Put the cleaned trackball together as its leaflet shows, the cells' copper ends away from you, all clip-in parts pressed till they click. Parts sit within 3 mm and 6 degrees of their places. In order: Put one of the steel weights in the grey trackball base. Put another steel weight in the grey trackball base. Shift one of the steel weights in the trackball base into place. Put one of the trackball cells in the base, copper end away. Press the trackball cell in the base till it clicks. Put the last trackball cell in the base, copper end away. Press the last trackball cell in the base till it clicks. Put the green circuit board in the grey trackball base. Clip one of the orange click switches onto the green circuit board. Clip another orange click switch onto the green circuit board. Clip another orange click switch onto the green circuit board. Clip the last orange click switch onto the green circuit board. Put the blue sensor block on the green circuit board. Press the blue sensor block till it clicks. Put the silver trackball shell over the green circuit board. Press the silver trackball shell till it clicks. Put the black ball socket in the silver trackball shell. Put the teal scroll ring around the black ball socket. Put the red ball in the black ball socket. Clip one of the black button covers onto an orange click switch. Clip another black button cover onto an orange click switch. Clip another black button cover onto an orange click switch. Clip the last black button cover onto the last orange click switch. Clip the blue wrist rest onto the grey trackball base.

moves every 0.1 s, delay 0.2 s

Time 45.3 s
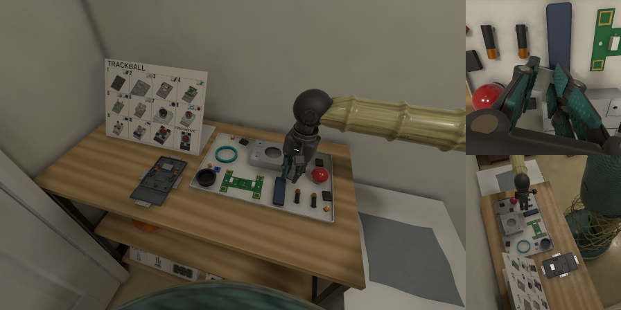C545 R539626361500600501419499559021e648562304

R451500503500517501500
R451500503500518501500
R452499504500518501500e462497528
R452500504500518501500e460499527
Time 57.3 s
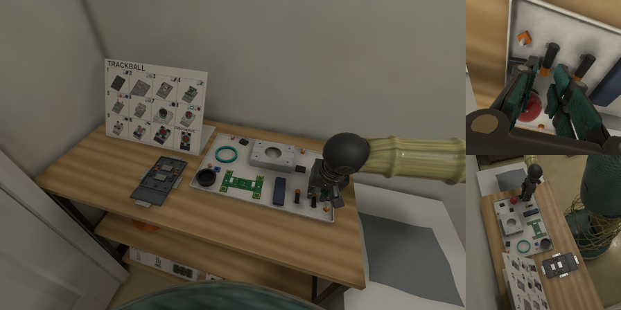C545 R559634347510595528405501530024e661554283

hold
hold
R500500500500500500484
hold
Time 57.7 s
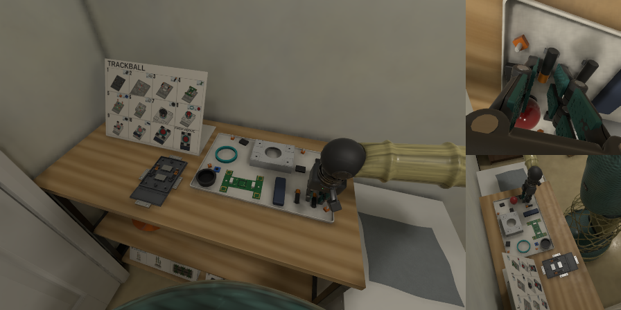C545 R559636347510595528405501530024e661555283

hold
hold
hold
R500499499500500500495
hold
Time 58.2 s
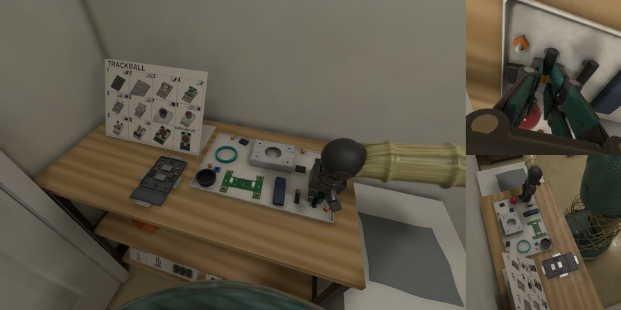C545 R559636347510595528405501530013e661555283

R499500500
hold
hold
hold
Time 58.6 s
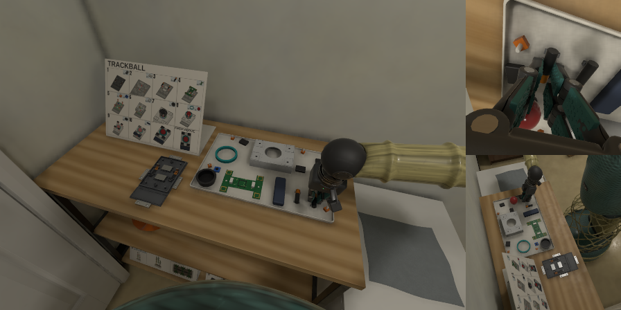C545 R559636347510595528405501530013e661555283

R499491500
R496483501e499494500
R485475503e492489510
R474473506
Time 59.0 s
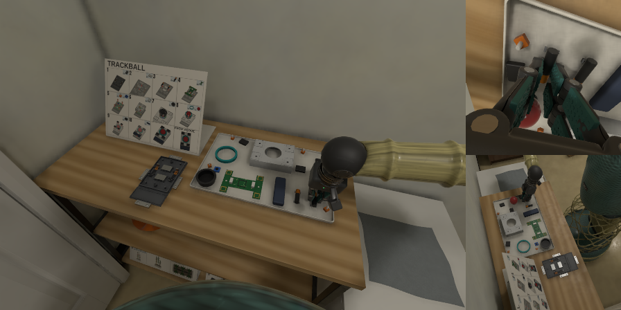C545 R559632347510595528405501530013e661553283

R461478509
R452488511e466488544
R449495512
R448499512
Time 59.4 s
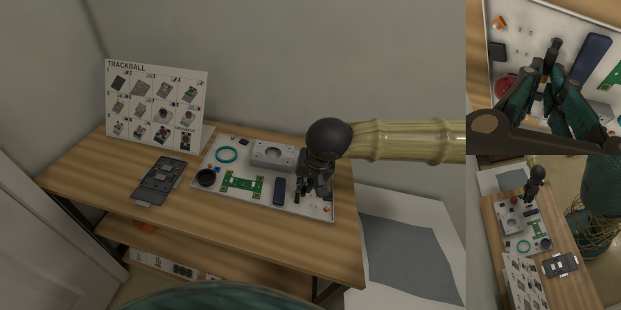C545 R544624351510595528405501530013e650546297

R448500511e457496543
R448500511e456499540
R448500512e455499537
R448500512e454498534
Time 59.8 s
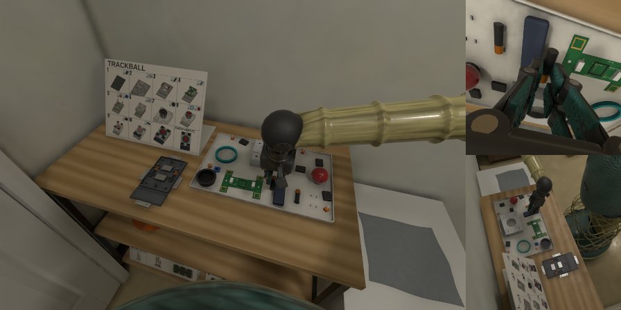C545 R524624356510595528405502530013e636544312

R448499511e454499531
R449499511e453500528
R449500511e454499525
R448500511e453500523
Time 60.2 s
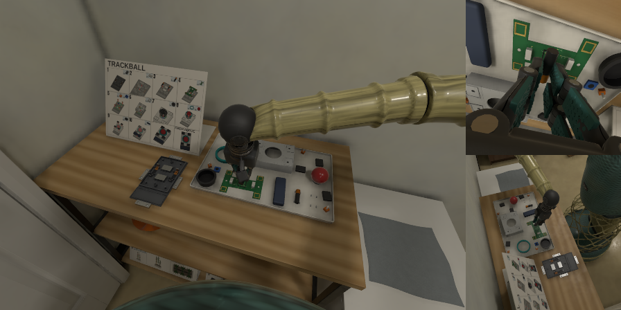C545 R502624361510595528405502530013e616544328

R448499511e452502521
R449499511e453502518
R449500512e452503516
R449500512e451504514
